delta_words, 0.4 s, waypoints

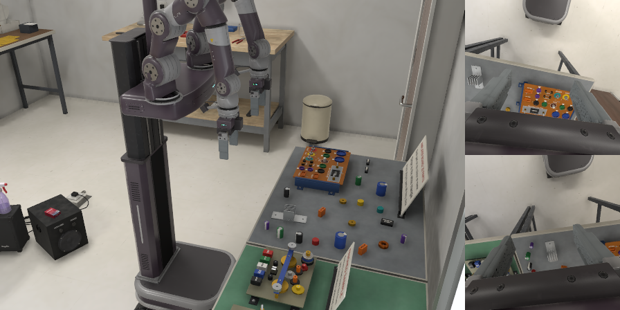R -22 693 1333, 0 100 0, 30 0 95, 94. L 89 650 1587, 0 100 0, 30 0 95, 94. Base. Camera 938, -1 47 88, 100 1 0

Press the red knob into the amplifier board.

R left 1 up 1 L left 1 up 1 away 1 B505498492
